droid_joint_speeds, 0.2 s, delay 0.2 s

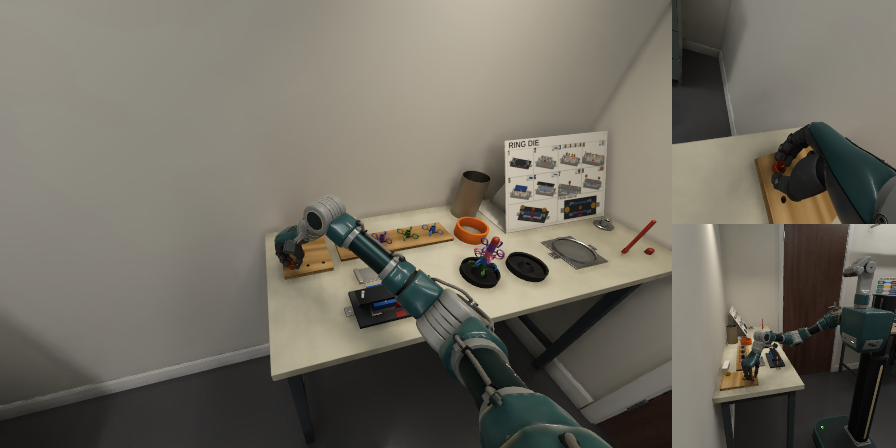R joints 54 20 -45 81 54 -73 -7, 636 8 38, 0 1 -100, 67 74 0, 15, tips 15 31 124, 24 61 126, 6 61 125, -10 40 67, -21 39 60. Torso joints 618. Base. Head -11 38. Camera 139 -19 552, 77 -15 -62, -19 -98 0

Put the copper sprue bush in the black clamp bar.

[0.05, 0.01, 0.02, 0.05, 0.02, -0.08, 0.04, 1.00, 0.002, 0.023, -0.008, -0.002, -0.009, -0.003, 0.000, -0.009, -0.003, 0.000, 0.000, -0.005, 0.002, 0.000, -0.005, 0.000, 0.000, 0.000, 0.00, 0.00, 0.00]
